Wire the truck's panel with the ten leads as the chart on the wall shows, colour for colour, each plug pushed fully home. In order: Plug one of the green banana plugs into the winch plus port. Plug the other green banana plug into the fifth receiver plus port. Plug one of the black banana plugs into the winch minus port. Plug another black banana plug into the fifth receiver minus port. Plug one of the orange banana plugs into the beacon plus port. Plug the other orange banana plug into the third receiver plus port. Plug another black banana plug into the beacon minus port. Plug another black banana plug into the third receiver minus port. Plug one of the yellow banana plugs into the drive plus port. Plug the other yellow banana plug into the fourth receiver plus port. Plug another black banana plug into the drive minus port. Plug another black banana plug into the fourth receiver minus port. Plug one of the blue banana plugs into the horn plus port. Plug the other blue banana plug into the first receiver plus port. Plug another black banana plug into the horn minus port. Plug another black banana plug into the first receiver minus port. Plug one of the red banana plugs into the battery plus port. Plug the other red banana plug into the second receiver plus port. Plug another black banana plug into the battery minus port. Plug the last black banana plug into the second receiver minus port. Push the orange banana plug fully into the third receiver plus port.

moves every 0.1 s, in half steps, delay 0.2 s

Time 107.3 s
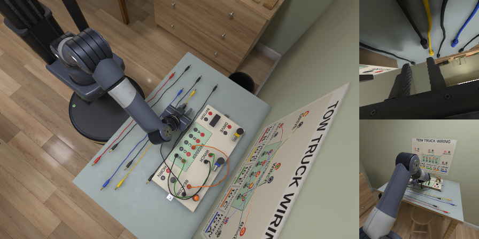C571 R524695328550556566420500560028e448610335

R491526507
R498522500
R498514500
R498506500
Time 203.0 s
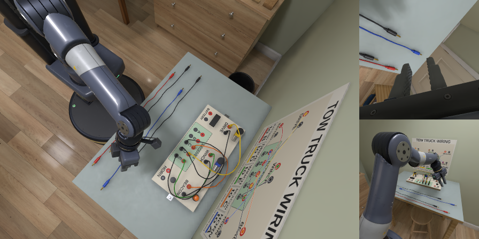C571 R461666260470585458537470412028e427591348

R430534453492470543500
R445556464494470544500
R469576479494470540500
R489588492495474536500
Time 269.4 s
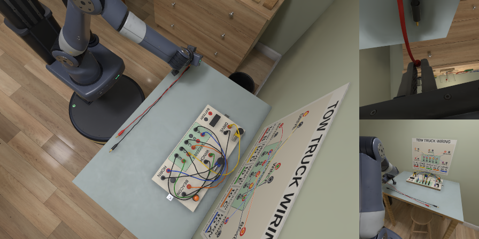C571 R539688396542569559413511548010e449595373

R499476407456474498500
R494486412454472499500
R494494418454472499500
R495498422452472499500
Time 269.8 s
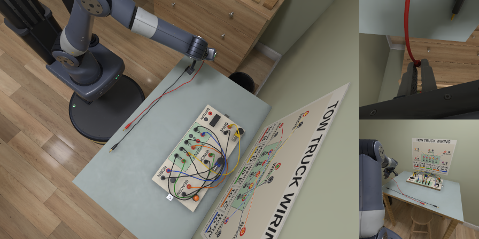C571 R547682386534583544407523528010e452597373

R494500428452472499500
R494500428451472501500
R494498428453472501500
R494500428452470499500
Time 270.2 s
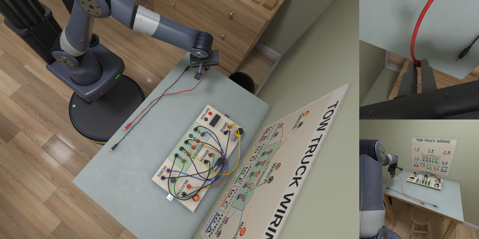C571 R546682369527594518404528499010e452597373

R494500428452470499500
R492500430454472499500
R492502426452472499500
R495506424454472499500
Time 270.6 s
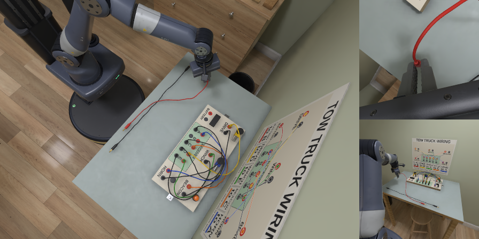C571 R545681353526596490407522469010e451596373

R496522419456474500500
R498534417462478500500
R510536429474484500500
R521532440486490500500
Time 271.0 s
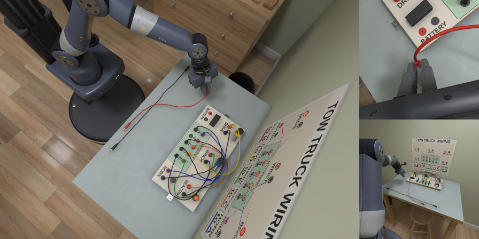C571 R545683337531588464416508446010e451596372

R524522459
R522510475
R512502490
R503498496
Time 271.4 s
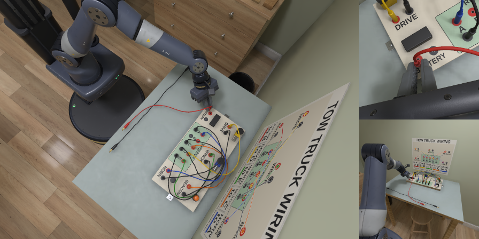C571 R549690324534583456421500439010e457601368

hold
hold
hold
hold
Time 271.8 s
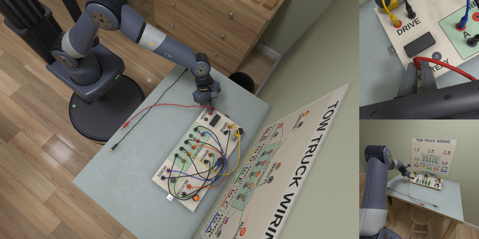C571 R551691322534583456421500439010e458603367

hold
hold
hold
hold
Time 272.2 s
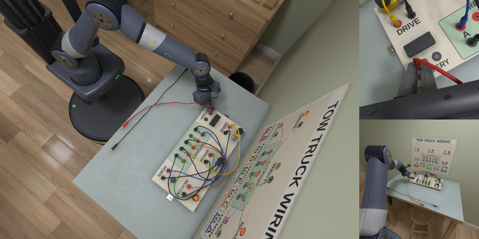C571 R551691322534583456421500439010e458603367

hold
hold
hold
hold
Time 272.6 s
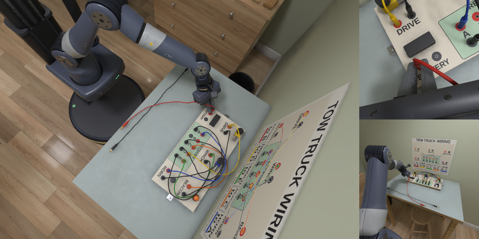C571 R551691322534583456421500439010e458603367

hold
hold
hold
hold
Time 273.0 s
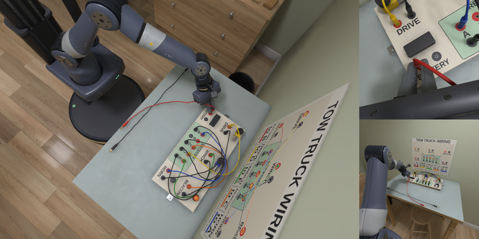C571 R551691322534583456421500439010e458603367

R500498502
R500500502
R500502502
R498504500
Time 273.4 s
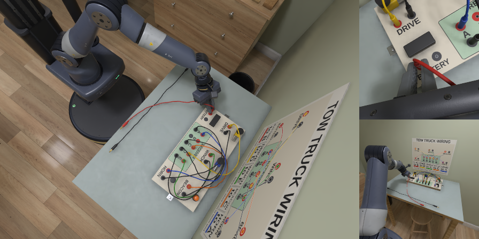C571 R551691322534583456421500439010e458603367

R498504500
R496506499
R496506499
R498508500500500500500
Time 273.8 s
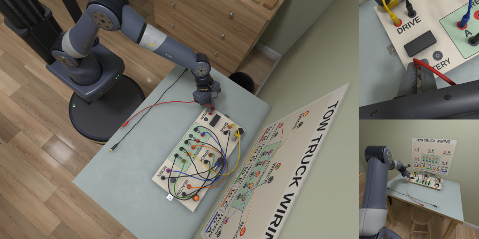C571 R551692323534583456421500439010e459603367

R498510500
R498510500
R498498500
hold
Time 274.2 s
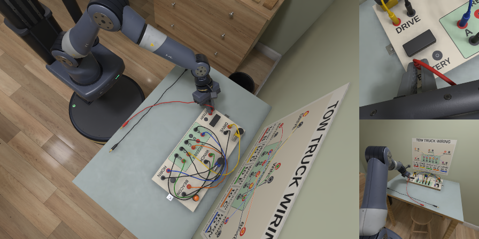C571 R551693322534583455421500439010e459604367

hold
hold
hold
hold
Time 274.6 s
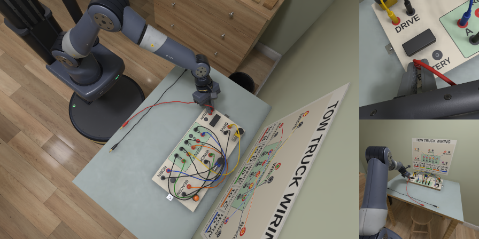C571 R551693322534583456421500439010e459604367

hold
R498500500
R500506500
R498512500
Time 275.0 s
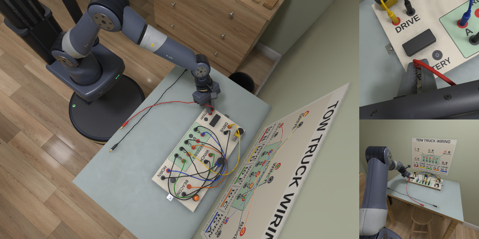C571 R551693322534583456421500439010e459604367

R498516502502500500500
R498516502
R498520502504500503500
R498522502
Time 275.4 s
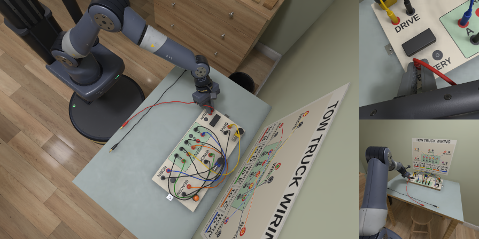C571 R551694322534583455421500439010e460604367

R498524502
R498520502504500503500
R498516502
R498508502
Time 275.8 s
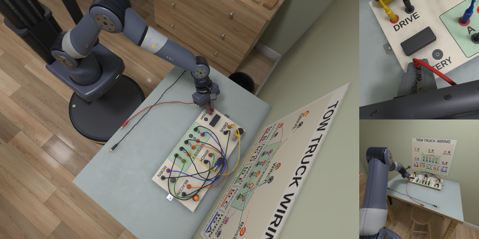C571 R551696322534583456421500439010e460605367

R498500502502498500500
R498494502
R498492502500500498500
R498490502
hold
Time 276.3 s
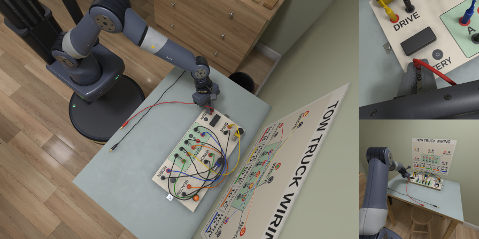C571 R551696322534583456421500438010e460605367

hold
R498502502500500500500
R498514502502500502500
R498520502
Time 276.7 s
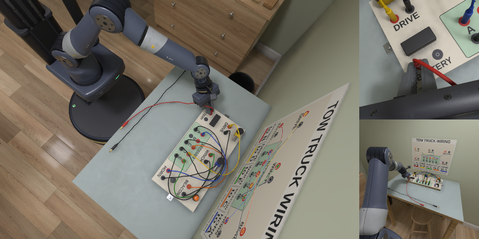C571 R551695322534583456421500439010e460604367

R498522502504500503500
R498522502
hold
R498518502
R498512502502500500500
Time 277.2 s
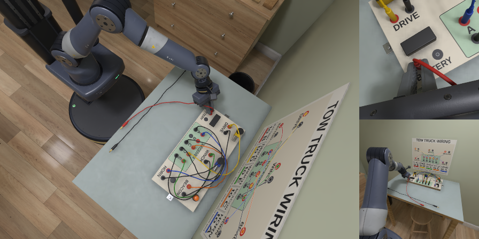C571 R551696322534583456421500439010e460605367

R498508502
R498504502
hold
hold
R498498502500500500500
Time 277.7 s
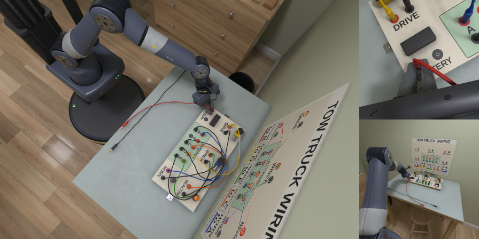C571 R551696322534583456421500439010e460605367

R498496500498500500511
hold
R496498501
hold
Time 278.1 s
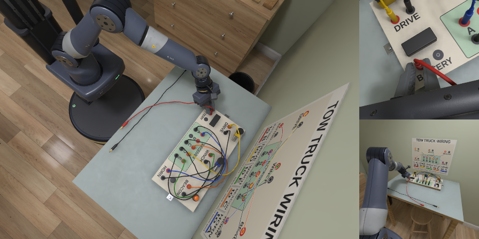C571 R551695322534583455421499439020e460605367

R496496501
R493484505
R488468512500498500500
R481448519501490510500
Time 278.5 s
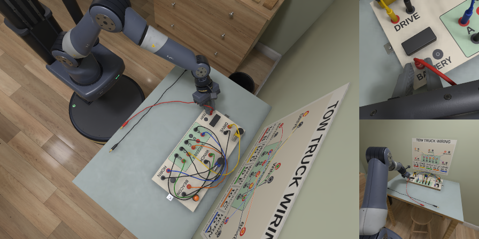C571 R551694323534583455421499439021e460604367

R476434525503482525500
R474426529503474535500
R469422530502468543500
R456426524502464545500
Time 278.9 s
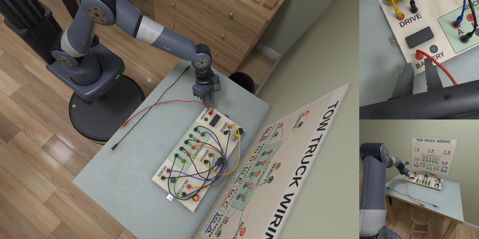C571 R547683327528587459428491432021e455600369

R441438514502464545507
R423456499502466545500
R409472487502468543500
R400484477500470540500
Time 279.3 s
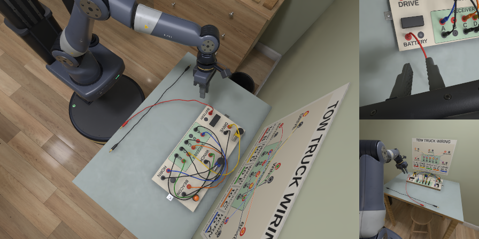C571 R537668332508593465454472416028e452597371

R395494473500472538500
R395500471501474536500
R391500468501474536500
R393500468501474536500
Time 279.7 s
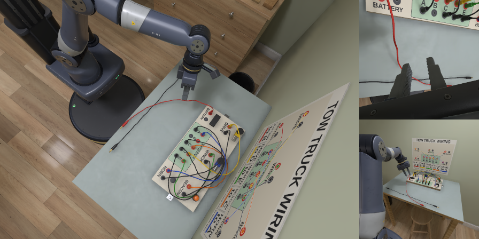C571 R516666327488593465484463408028e444592370

R393500468501474536500
R395500471501472535500
R395498471501472535500
R395498469499474536500
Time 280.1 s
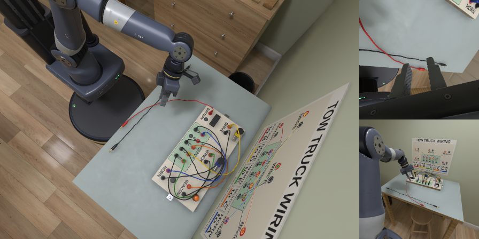C571 R493666321472588462513464408028e435588370

R393500468499474536500
R395506471501472536500
R399514471500470538500
R415534476500468542500
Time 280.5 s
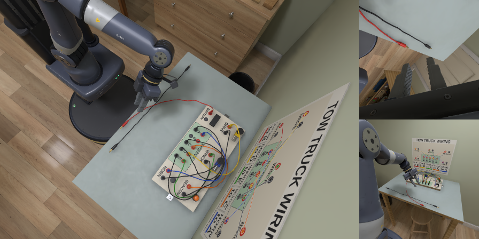C571 R471666314459579455540471413028e426584371

R432554480500468544500
R461576488500470540500
R486586496501474535500
R498580500501482524500
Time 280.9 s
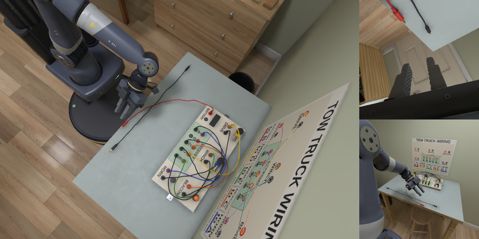C571 R454675310448565444566488426028e424583370

R498568500500490512500
R498550500501494504500
R498534500
R498516502500500500500
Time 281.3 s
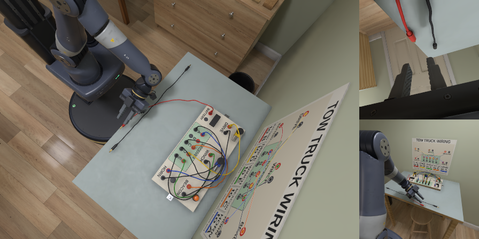C571 R454692309446556438575500434028e438590366

hold
R500500500
hold
R498502500500500498486
R498510500
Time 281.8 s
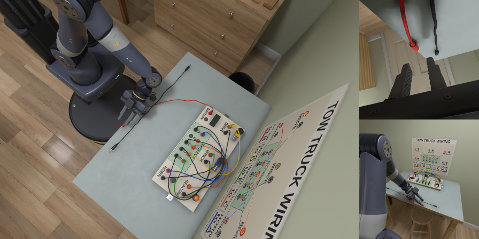C571 R454695310446556438576500435028e442592365

R498520498500502500500
R500526498
R500528500
R498522502
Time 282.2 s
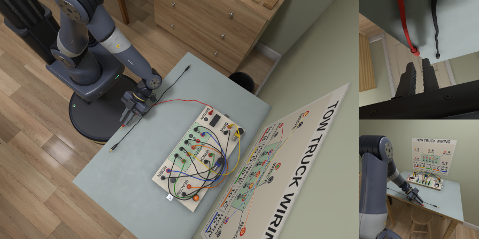C571 R454698309445556438575500434014e443593364

R498516500
R498508500
R498504500
hold
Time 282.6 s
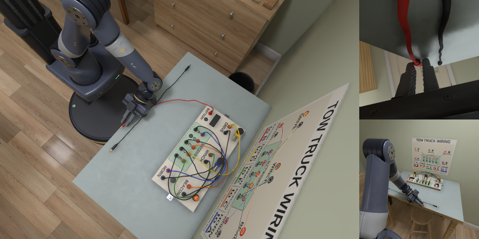C571 R454703309445556438575500434014e447596362

hold
R500500500500500500486
hold
R498500500
hold
